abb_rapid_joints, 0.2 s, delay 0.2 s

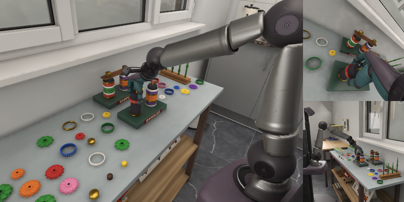R joints -12 15 10 102 -31 31 43, 551 157 111, 0 0 -100, 100 0 0, 49, tips 15 15 124, 21 78 126, 4 79 125, -13 74 122, -28 76 109. Torso joints 467. Base. Camera -56 505 536, 69 -49 -53, -54 -84 8
MoveAbsJ [-12.5,15.5,9.6,102.1,-30.6,31.0,43.3], vmax, fine, tool0;
g_MoveTo 48.6;
Set_thumb [15.1,15.0,124.3];
Set_index [20.9,78.1,125.7];
Set_middle [3.8,79.2,125.1];
Set_ring [-13.0,73.8,121.7];
Set_little [-28.0,75.9,109.4];
Set_torso [467.4];
Set_base [0.0,0.0,0.0];

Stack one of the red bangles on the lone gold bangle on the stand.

MoveAbsJ [-15.8,19.1,5.9,105.6,-36.8,24.5,50.6], vmax, fine, tool0;
g_MoveTo 49.1;
Set_thumb [15.4,13.9,124.4];
Set_index [21.0,79.1,125.7];
Set_middle [3.7,80.5,125.3];
Set_ring [-13.0,74.8,121.7];
Set_little [-28.0,76.9,109.4];
Set_base [0.0,-0.1,0.0];
